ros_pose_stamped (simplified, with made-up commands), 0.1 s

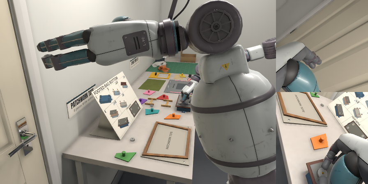R 630 -572 48, -1 -1 -100, 73 69 -2, 7, tips 24 38 132, 27 76 135, 9 54 80. L 838 366 588, 89 -45 -9, -43 -88 19, 119, tips 21 14 152, 30 -130 154, 6 -130 154. Base. Camera 608 736 636, 26 -89 -36, -96 -28 -1
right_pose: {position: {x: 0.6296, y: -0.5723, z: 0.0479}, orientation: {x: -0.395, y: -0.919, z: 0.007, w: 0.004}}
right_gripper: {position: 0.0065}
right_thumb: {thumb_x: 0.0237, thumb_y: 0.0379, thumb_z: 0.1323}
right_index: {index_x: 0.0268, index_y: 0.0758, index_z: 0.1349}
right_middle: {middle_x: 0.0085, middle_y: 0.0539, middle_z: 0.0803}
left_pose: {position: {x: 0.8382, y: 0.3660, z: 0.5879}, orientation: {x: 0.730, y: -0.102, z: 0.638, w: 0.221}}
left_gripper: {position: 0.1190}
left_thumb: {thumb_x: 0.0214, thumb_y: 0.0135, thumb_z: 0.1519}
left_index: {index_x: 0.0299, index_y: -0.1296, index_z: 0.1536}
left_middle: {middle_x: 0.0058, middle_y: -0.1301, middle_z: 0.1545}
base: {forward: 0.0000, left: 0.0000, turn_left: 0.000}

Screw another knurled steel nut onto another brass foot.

right_pose: {position: {x: 0.6291, y: -0.5727, z: 0.0469}, orientation: {x: -0.507, y: -0.862, z: 0.004, w: 0.001}}
right_gripper: {position: 0.0000}
right_thumb: {thumb_x: 0.0253, thumb_y: 0.0437, thumb_z: 0.1304}
right_index: {index_x: 0.0278, index_y: 0.0698, index_z: 0.1324}
right_middle: {middle_x: 0.0085, middle_y: 0.0554, middle_z: 0.0792}
left_pose: {position: {x: 0.8390, y: 0.3659, z: 0.5877}, orientation: {x: 0.731, y: -0.101, z: 0.638, w: 0.221}}
left_thumb: {thumb_x: 0.0213, thumb_y: 0.0135, thumb_z: 0.1519}
left_index: {index_x: 0.0299, index_y: -0.1295, index_z: 0.1536}
left_middle: {middle_x: 0.0058, middle_y: -0.1300, middle_z: 0.1545}
